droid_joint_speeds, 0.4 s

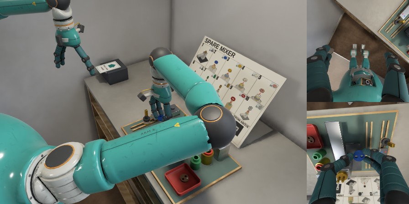R joints 119 86 -78 111 105 -91 -4, 479 -270 130, 0 0 -100, 56 83 0, 20, tips 0 -18 145, 12 18 146, -12 21 147. L joints 150 55 -84 96 -55 97 -15, 436 49 281, 0 0 -100, 0 -100 0, 126, tips 0 75 145, 12 -74 147, -12 -74 147. Torso joints 368. Base. Camera -107 -548 714, 69 37 -62, 45 -89 -3

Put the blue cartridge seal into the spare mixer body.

[0.12, 0.17, -0.03, -0.47, 0.06, -0.24, -0.58, 0.96, 0.000, 0.005, -0.002, 0.000, -0.003, 0.001, 0.000, -0.003, -0.001, -0.01, 0.00, 0.00, 0.00, 0.00, 0.00, 0.00, 0.00, 0.000, 0.000, 0.000, 0.000, 0.000, 0.000, 0.000, 0.000, 0.000, 0.002, 0.000, 0.000, 0.000]
